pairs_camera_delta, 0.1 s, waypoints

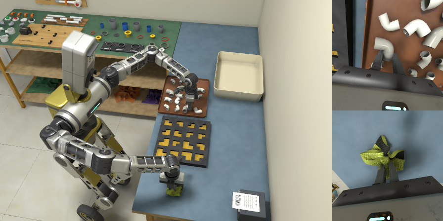R 30 371 1390, 3 68 73, 98 12 -16, 10. L 142 -26 1753, 2 69 73, 11 -73 68, 27. Base. Camera 1292, -2 -68 -73

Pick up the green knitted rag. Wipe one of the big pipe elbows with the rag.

R: position x=-3 y=+2 z=+3 rotation rx=+0.2 ry=-0.5 rz=+0.5 grip=-6 | L: position x=+0 y=+1 z=-1 rotation rx=+0.2 ry=-0.7 rz=-0.6 grip=-10 | base forward=+0 left=+0 turn_left=+0.0
